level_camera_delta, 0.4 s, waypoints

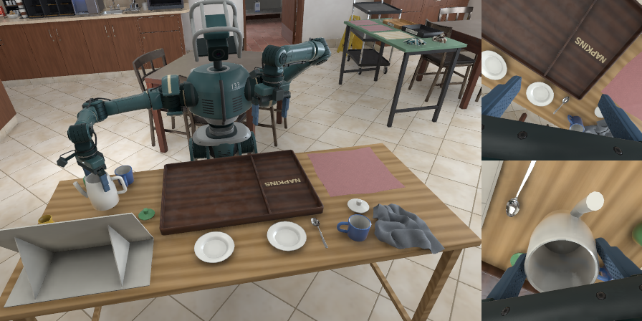R -552 714 941, 1 100 -1, -80 1 60, 93. L 83 504 1013, -5 100 -2, 86 5 50, 110. Base. Camera 863, -2 56 83, 100 4 0

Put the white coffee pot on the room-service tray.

R534489503501537499492 L588524473499449509500 B500500500
